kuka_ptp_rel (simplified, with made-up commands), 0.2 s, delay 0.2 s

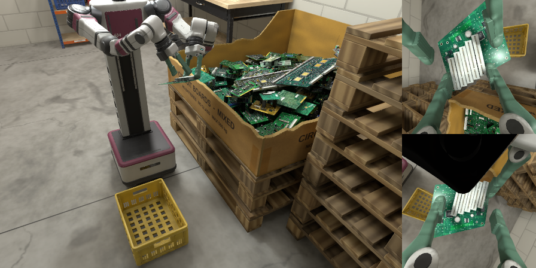R joints 76 -4 48 -149 96 100, 560 108 948, 18 45 -88, 89 30 33, 85. L joints 45 31 91 -129 99 -53, 552 161 921, 46 -37 -81, -88 -31 -35, 62. Torso joints 644. Camera 1573 -298 1418, -72 36 -59, 44 90 0

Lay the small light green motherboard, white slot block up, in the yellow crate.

R: PTP_REL {A1 0.31, A2 -0.30, A3 -1.88, A4 -0.16, A5 -1.50, A6 -0.54}
L: PTP_REL {A1 0.00, A2 0.00, A3 -0.14, A4 0.01, A5 -0.07, A6 -0.09}
L: GRIP(51.4)
